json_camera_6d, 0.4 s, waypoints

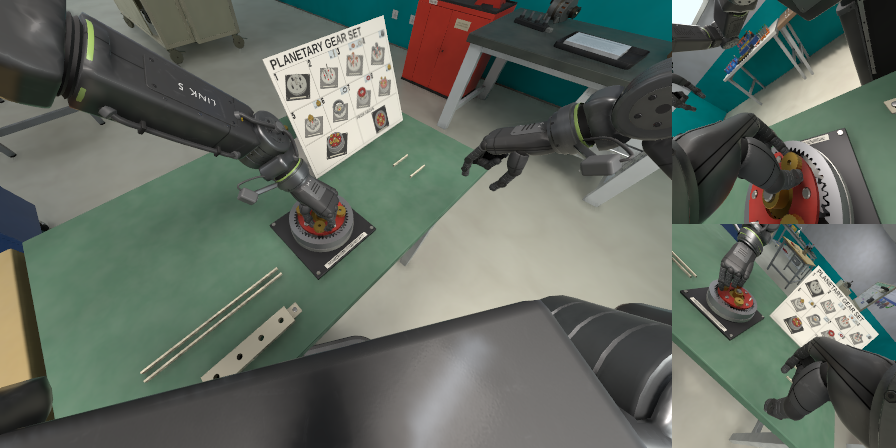R 267 -85 413, 0 54 84, -74 -57 36, 25, tips 12 13 105, 12 66 106, 5 36 62, -9 33 55, -18 33 50. L -31 4 474, 1 54 84, -93 -30 20, 13, tips 15 -19 104, 13 -51 105, 6 -38 53, -8 -35 48, -18 -34 43. Base. Head -13 57. Camera 482, 0 -54 -84
{"right": {"position": [0.267, -0.085, 0.413], "rotation": [-0.674, 0.623, -0.398, -0.739, -0.568, 0.362], "gripper": 0.025, "thumb": [0.012, 0.013, 0.105], "index": [0.012, 0.066, 0.106], "middle": [0.005, 0.036, 0.062], "ring": [-0.009, 0.033, 0.055], "little": [-0.018, 0.033, 0.050]}, "left": {"position": [-0.031, 0.004, 0.474], "rotation": [-0.361, 0.786, -0.502, -0.933, -0.297, 0.205], "gripper": 0.013, "thumb": [0.015, -0.019, 0.104], "index": [0.013, -0.051, 0.105], "middle": [0.006, -0.038, 0.053], "ring": [-0.008, -0.035, 0.048], "little": [-0.018, -0.034, 0.043]}, "base": [0.000, 0.000, 0.000], "head": [-0.218, 0.993]}

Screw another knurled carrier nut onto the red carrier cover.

{"right": {"position": [0.267, -0.084, 0.413], "rotation": [-0.674, 0.622, -0.399, -0.739, -0.568, 0.361], "gripper": 0.025, "thumb": [0.013, 0.014, 0.105], "index": [0.012, 0.065, 0.106], "middle": [0.005, 0.037, 0.062], "ring": [-0.009, 0.033, 0.055], "little": [-0.018, 0.033, 0.050]}, "left": {"position": [-0.032, 0.003, 0.475], "rotation": [-0.604, 0.669, -0.433, -0.797, -0.505, 0.331], "gripper": 0.000, "thumb": [0.013, -0.035, 0.100], "index": [0.015, -0.040, 0.101], "middle": [0.006, -0.038, 0.053], "ring": [-0.009, -0.036, 0.047], "little": [-0.018, -0.034, 0.043]}, "base": [0.000, 0.000, -0.001], "head": [-0.215, 0.992]}
